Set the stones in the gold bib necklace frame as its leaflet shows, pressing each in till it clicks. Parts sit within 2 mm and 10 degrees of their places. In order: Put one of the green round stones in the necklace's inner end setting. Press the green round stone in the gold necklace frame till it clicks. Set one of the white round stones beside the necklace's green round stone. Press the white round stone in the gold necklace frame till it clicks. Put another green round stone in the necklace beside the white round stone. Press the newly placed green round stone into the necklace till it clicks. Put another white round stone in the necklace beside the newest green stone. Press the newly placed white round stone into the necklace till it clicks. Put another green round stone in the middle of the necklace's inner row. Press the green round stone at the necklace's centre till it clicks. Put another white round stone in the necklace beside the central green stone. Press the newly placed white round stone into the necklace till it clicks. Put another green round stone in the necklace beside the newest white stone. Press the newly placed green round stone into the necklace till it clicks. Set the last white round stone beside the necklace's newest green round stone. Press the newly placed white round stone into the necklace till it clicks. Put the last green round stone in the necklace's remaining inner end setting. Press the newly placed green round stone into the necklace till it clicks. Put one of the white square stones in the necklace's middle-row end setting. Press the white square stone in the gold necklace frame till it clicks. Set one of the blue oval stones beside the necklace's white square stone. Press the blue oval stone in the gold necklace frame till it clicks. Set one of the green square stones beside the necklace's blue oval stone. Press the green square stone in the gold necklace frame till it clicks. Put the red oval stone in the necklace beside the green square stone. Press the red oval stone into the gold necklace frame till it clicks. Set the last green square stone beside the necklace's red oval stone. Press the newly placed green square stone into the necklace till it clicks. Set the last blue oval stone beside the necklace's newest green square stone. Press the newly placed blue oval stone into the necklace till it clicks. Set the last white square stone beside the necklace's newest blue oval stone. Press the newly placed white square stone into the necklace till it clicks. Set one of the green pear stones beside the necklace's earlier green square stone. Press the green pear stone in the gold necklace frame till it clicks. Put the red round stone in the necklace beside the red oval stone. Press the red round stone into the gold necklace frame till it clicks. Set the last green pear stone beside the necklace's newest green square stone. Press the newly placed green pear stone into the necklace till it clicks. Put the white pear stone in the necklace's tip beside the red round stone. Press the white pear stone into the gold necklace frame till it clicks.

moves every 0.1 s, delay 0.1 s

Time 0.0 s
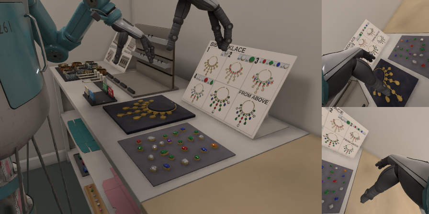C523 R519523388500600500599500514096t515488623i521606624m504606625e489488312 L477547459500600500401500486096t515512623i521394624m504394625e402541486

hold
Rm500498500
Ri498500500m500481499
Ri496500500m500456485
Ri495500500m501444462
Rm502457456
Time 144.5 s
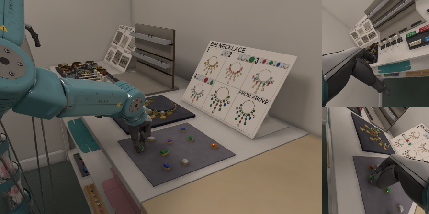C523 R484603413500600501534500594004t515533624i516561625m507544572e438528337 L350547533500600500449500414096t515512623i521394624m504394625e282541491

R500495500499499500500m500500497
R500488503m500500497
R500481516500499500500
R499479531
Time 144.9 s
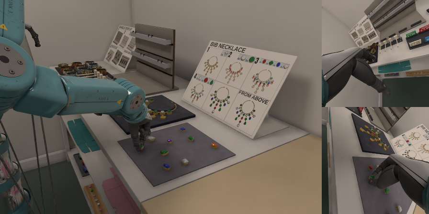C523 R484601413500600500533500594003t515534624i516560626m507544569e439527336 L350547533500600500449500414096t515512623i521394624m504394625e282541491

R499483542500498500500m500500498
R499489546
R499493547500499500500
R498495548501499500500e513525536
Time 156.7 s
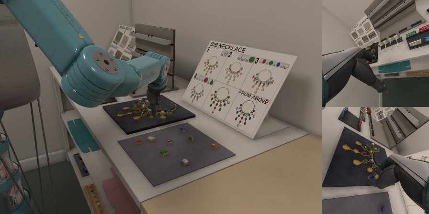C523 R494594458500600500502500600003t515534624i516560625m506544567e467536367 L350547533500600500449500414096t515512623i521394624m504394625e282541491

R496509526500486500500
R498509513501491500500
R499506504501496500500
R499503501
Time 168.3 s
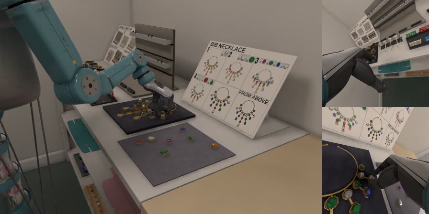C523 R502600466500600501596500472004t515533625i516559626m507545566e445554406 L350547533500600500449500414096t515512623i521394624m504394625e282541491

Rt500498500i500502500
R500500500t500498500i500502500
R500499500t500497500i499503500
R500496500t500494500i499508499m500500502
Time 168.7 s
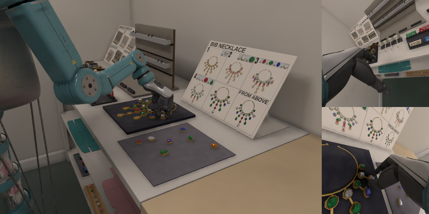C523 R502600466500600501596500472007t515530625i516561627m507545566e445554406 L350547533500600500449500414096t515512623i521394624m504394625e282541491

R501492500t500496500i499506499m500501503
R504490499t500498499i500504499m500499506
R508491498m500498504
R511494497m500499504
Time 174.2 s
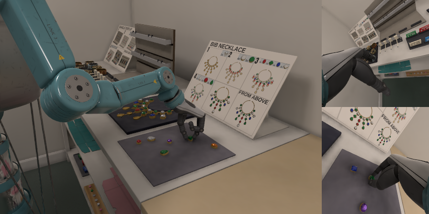C523 R524602429500600500599500512005t515531624i516560626m506543570e453547369 L350547533500600500449500414096t515512623i521394624m504394625e282541491

R488484511500487500500t500504499e507490487
R482486516500482500500t500505499m500500499
R479490519500480500500
R478493520500480501500m500500501
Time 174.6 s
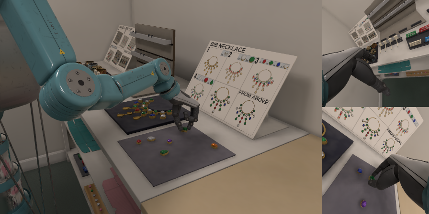C523 R519596434501600500595499532006t515531624i515560626m506544567e455543365 L350547533500600500449500414096t515512623i521394624m504394625e282541491

R479494521501480501500
R478496521500480500500
R478496521500480500500
R478496521501480501500
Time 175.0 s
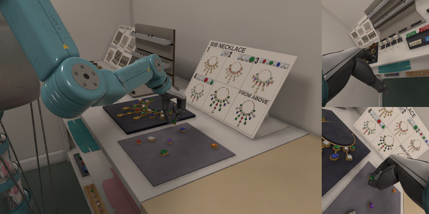C523 R510594443501600499581500558006t515531624i515560626m506544568e458540363 L350547533500600500449500414096t515512623i521394624m504394625e282541491

R478497520500480501500
R477498521500481500500
R478498521501481500500
R478499521501480501500
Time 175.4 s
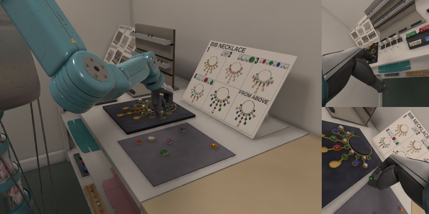C523 R500593452500600500562500579006t515531624i515560626m506544568e462538363 L350547533500600500449500414096t515512623i521394624m504394625e282541491

R478499521500480501500
R478499521500480500500
R478499521500480500500
R477500520500481501500
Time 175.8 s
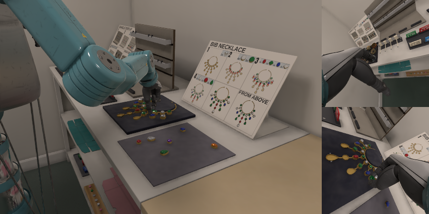C523 R491592461500600500536500593006t515531624i515560626m506544568e467535367 L350547533500600500449500414096t515512623i521394624m504394625e282541491

R478500521500481501500
R478500521500480500500
R477500521501480500500
R477501521501481501500
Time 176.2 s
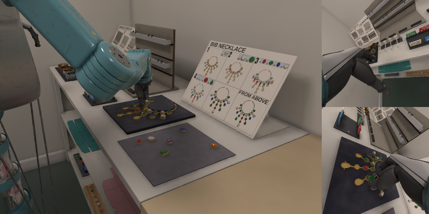C523 R481592470501600500507500600006t515531624i515560626m506544568e472535374 L350547533500600500449500414096t515512623i521394624m504394625e282541491

R478502521500481501500
R478502521500480500500
R477503521500480500500
R478504520500480500500
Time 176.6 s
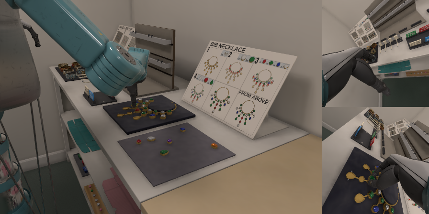C523 R472593479500600500478500598006t515531624i515560626m506544568e473536384 L350547533500600500449500414096t515512623i521394624m504394625e282541491

R478505520500480500500
R482507517500483501500
R489509511500489501500
R495508505500494500500
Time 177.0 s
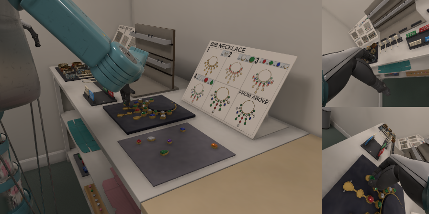C523 R464596487500600500454500589006t515531624i515560626m506544568e473538395 L350547533500600500449500414096t515512623i521394624m504394625e282541491

R498505501
hold
R500501500
hold
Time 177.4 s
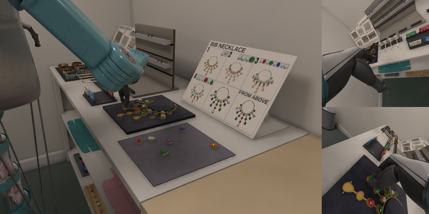C523 R463598487500600500451500587006t515531624i515560626m506544568e472539398 L350547533500600500449500414096t515512623i521394624m504394625e282541491

hold
R500502501
R501504501
R501505501500499500500
R500504501
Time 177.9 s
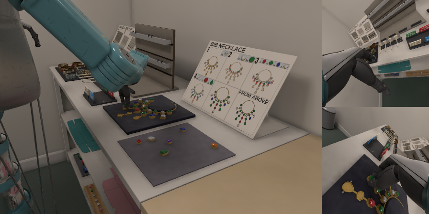C523 R463599488500600500451500587006t515531624i515560626m506544568e472539398 L350547533500600500449500414096t515512623i521394624m504394625e282541491

R500503500
hold
Rt502506499
hold
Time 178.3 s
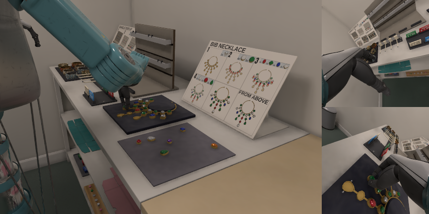C523 R463600488500600500450500587006t515531624i515560626m506544568e471539399 L350547533500600500449500414096t515512623i521394624m504394625e282541491

Rt501504499i500497499
Rt500501500i500499500
R500501500t499499500i500501500
Rt499498500
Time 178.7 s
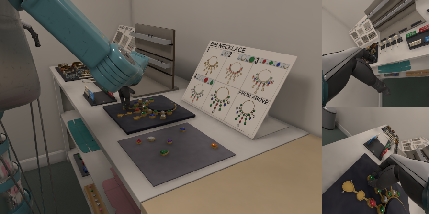C523 R463600488500600500450500587006t516531624i515561626m506544568e471539399 L350547533500600500449500414096t515512623i521394624m504394625e282541491

Rt499498500i500502500
R500500500t500497500i500502500
R500498500t500495500i499507500m500500501
R500495500t500497500i499506499m500500502
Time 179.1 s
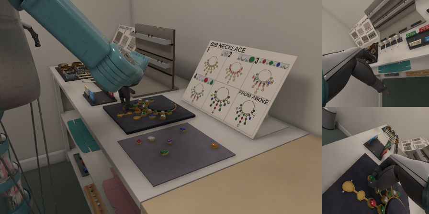C523 R463600488500600500450500587010t515528625i515562626m506544568e471539399 L350547533500600500449500414096t515512623i521394624m504394625e282541491

R500492501t500499500i500504499m500500502
R498490504t500501500m500500502
R497490507m500500502
R495494511m500500502
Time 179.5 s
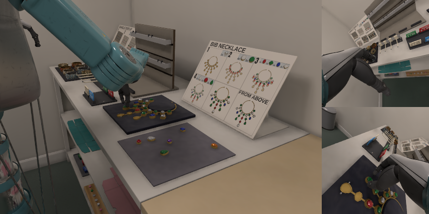C523 R463597489500600500450500587014t515526625i515567625m507544571e472539399 L350547533500600500449500414096t515512623i521394624m504394625e282541491

R494498512m500500502
R496503507m500500502
R499505502m500500502
R500507500i500499500
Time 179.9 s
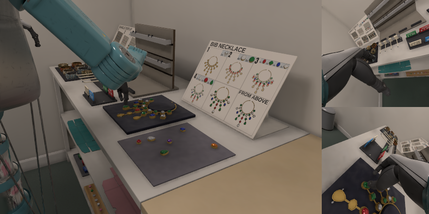C523 R461596493500600500450500587014t515527625i515567625m507543573e471539403 L350547533500600500449500414096t515512623i521394624m504394625e282541491

R500506500
R500505500
hold
hold
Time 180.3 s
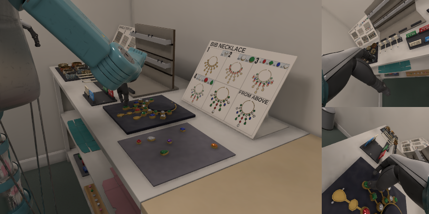C523 R461597493500600500450500587014t515526625i515567625m507543574e471539403 L350547533500600500449500414096t515512623i521394624m504394625e282541491

hold
R500498499500501500500t500501500
R501491497500503500500
R505485484501508500500
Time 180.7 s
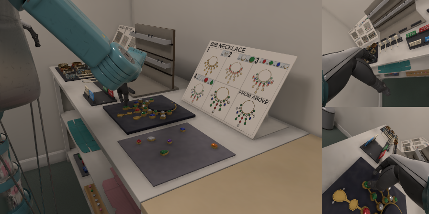C523 R461597492500600499451501587013t515527624i515567625m507543574e471539403 L350547533500600500449500414096t515512623i521394624m504394625e282541491

R510485469501512500500
R513489459500514500500
R514493457500515501500
R514497456500515501500
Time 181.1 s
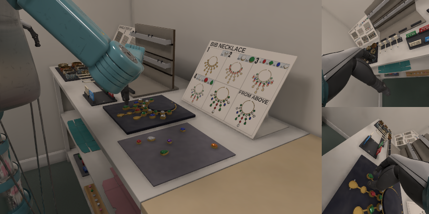C523 R465591479500600500467500595013t515527624i515567625m507543574e474537389 L350547533500600500449500414096t515512623i521394624m504394625e282541491

R514499455500515500500
R514500455500515500500
R514500455500515500500
R514502455499514500500e497475460
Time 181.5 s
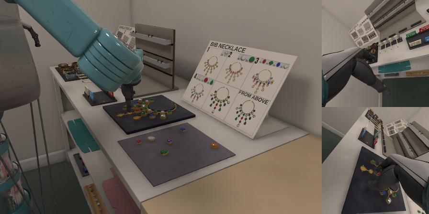C523 R471591460500600501489499599013t515527624i515567625m507543574e475528368 L350547533500600500449500414096t515512623i521394624m504394625e282541491

R514503455499514500500e493476463
R514505455500515500500
R514506455500515500500
R514508455499515500500
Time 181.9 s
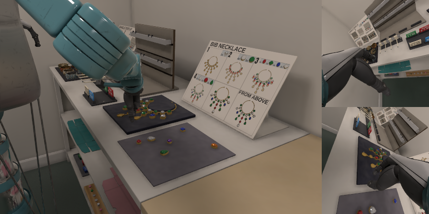C523 R477592441500600501511499599013t515527624i515567625m507543574e472517352 L350547533500600500449500414096t515512623i521394624m504394625e282541491

R513510457499515500500
R511510465499514500500
R507508475499511500500
R504505487499507499500
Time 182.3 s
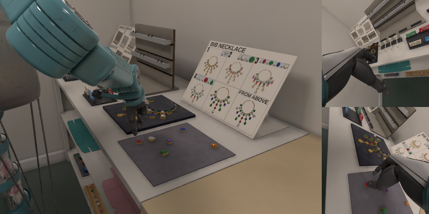C523 R482595425499600501531500595013t515527624i515567625m507543574e463513340 L350547533500600500449500414096t515512623i521394624m504394625e282541491

hold
R500501500
hold
hold
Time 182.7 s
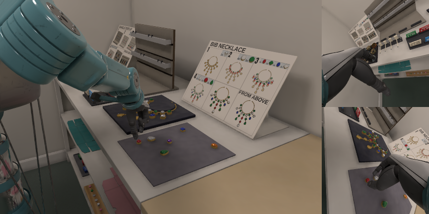C523 R482596423500600500535500594013t515527624i515567625m507543574e458515338 L350547533500600500449500414096t515512623i521394624m504394625e282541491

hold
R500510500
R500519500
R500518500
R500511500
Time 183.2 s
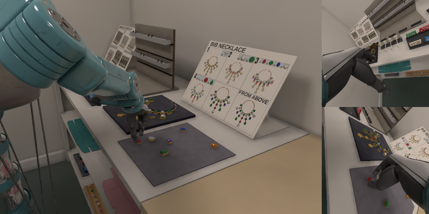C523 R482600423500600500535500594013t515527624i515567625m507543574e458517339 L350547533500600500449500414096t515512623i521394624m504394625e282541491

R500506500
hold
R500501500
hold
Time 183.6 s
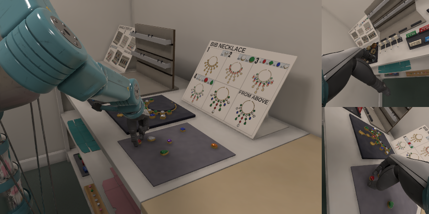C523 R482603423500600500535500594013t515527624i516566625m507543574e458519340 L350547533500600500449500414096t515512623i521394624m504394625e282541491

Rt500503500i500498500
Rt500505500i500496500
Rt500506500
Rt500506500i500495500
Rt500506500i500495500
Rt500507499i500495500
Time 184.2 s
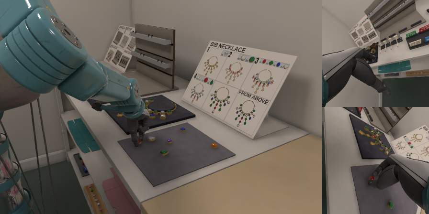C523 R482603423500600500535500594008t515530625i516562625m507543574e458519340 L350547533500600500449500414096t515512623i521394624m504394625e282541491

Rt500507499i501495500
Rt500505498i500497499
Rt501507498i501495498m500500497
R500501500
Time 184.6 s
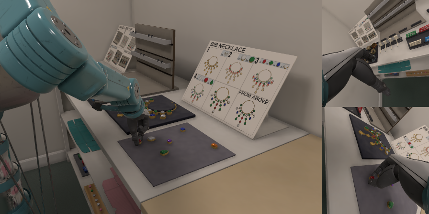C523 R482603423500600500535500594004t515533625i516560626m507543574e458519340 L350547533500600500449500414096t515512623i521394624m504394625e282541491

R500495500m500500497
R499488503m500500497
R496481515
R492479529500499500500t500506498m500500497
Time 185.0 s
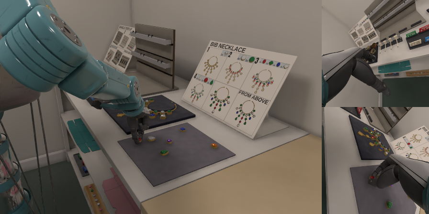C523 R482601423500600500535500594004t515533625i516560625m507544571e458518339 L350547533500600500449500414096t515512623i521394624m504394625e282541491

R489482543
R487488551m500500497
R486493554
R485496555
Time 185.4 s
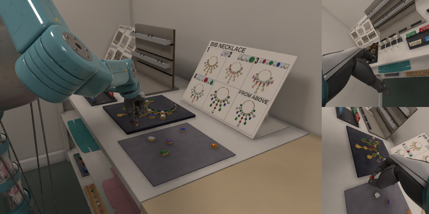C523 R478594440500600500534500594003t515533624i516560625m507544568e460527348 L350547533500600500449500414096t515512623i521394624m504394625e282541491

R485499555
R486502555
R487505549
R488507541
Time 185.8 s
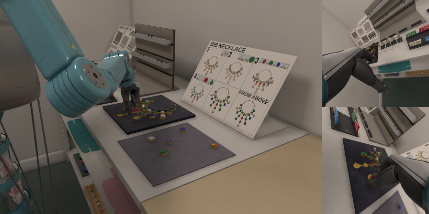C523 R472593463500600499534501594003t515534624i516560625m507544566e459542368 L350547533500600500449500414096t515512623i521394624m504394625e282541491

R492510526
R496510512
R499507503
R500504500
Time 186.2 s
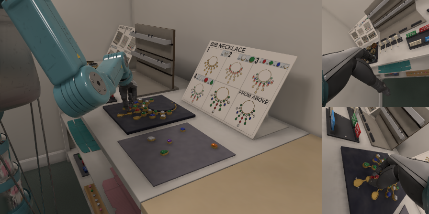C523 R469597475500600499534500594003t515534624i516560625m507544566e456548380 L350547533500600500449500414096t515512623i521394624m504394625e282541491

hold
hold
hold
R500502500
R500505500
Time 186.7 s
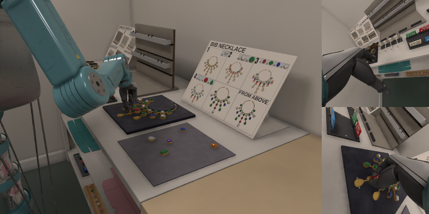C523 R469598475500600500534500594003t515534624i516560625m507544566e456548380 L350547533500600500449500414096t515512623i521394624m504394625e282541491

R500506500
R500504500
R500502500
hold
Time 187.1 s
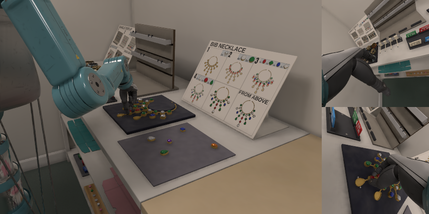C523 R469600475500600500534500594003t515534624i516560625m507544566e455549380 L350547533500600500449500414096t515512623i521394624m504394625e282541491

hold
hold
R500501500t500503499i500497499
Rt500499500i500499500
Ri500501500
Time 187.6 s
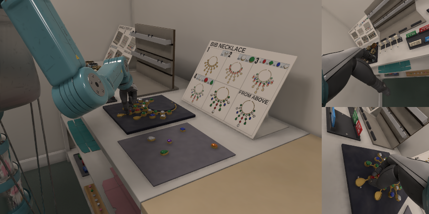C523 R469600475500600500534500594004t515533624i516560625m507544566e455549380 L350547533500600500449500414096t515512623i521394624m504394625e282541491

Rt500499500i500502500
Rt500498500i500503500
R500499500t500497500i500503500
R500495500t500495500i500505500m500500502
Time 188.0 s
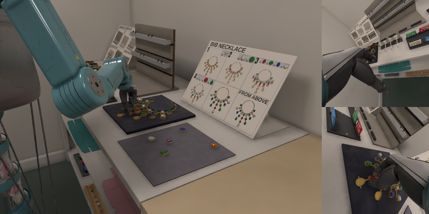C523 R469600475500600500534500594006t515532624i516562626m507544566e455549380 L350547533500600500449500414096t515512623i521394624m504394625e282541491

R501492501
R502490504
R503490508m500500502
R504493512
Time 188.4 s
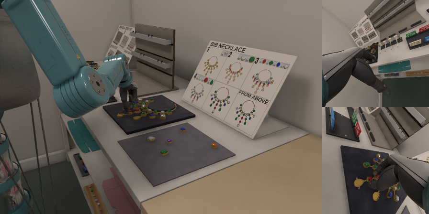C523 R469598476500600500534500594013t515527624i516567626m507544568e456548381 L350547533500600500449500414096t515512623i521394624m504394625e282541491

R504498513m500500502
R503502508m499500502
R501505502m499500502
R500506500m500500502
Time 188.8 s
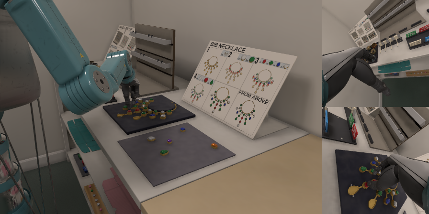C523 R471596480500600500534500594014t515527624i516567626m507544570e457549385 L350547533500600500449500414096t515512623i521394624m504394625e282541491

R500507500m500500502
Rm500500502
R500505500t500501500m500500502
Rm500500502
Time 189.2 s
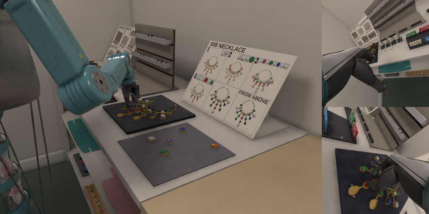C523 R471598481500600500534500594014t515526624i516567626m506543573e457549385 L349547533500600500449500414096t515512623i521394624m504394625e282541491

hold
hold
R500498499500499500500t500502500
R501492497500497500500
R507486485501492500500
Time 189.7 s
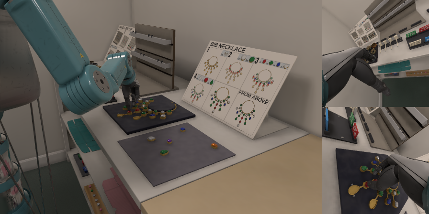C523 R471597480500600499533501594013t515527624i516567626m506543574e457549385 L350547533500600500449500414096t515512623i521394624m504394625e282541491

R513485470501486500500
R518489458500483500500t500499500
R520493453500482501500
R521496452500482501500
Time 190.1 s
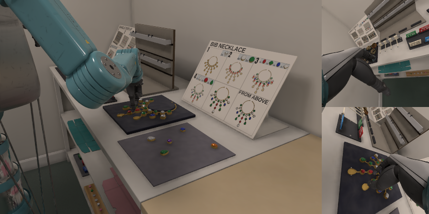C523 R477592467500600500513500599013t515527624i516567626m506543574e466539374 L350547533500600500449500414096t515512623i521394624m504394625e282541491

R521498452500483500500
R521500451500483500500e523445474
R521501451500483501500e519447481
R522502452499483501500e512457486
